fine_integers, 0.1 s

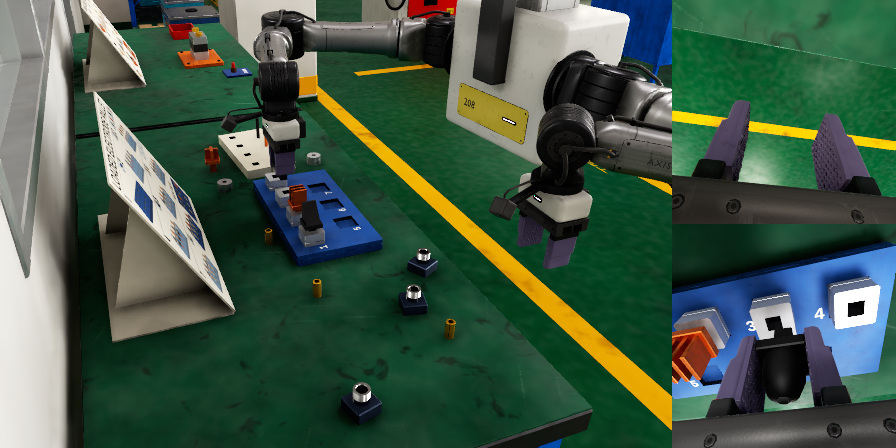R 502 -141 107, 0 -1 -100, -16 -99 1, 33. L 322 392 150, 0 0 -100, -14 -99 0, 52. Base. Camera 951 906 630, -42 -76 -51, -88 48 0
50199,-14060,10749,31256,-2478,48,3298,32190,39167,14960,-31309,2246,-31,5191,0,0,0

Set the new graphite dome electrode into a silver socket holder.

50119,-12940,9608,31320,-2231,-30,10,32182,39113,14927,-31324,2262,-65,5191,-1,1,-1
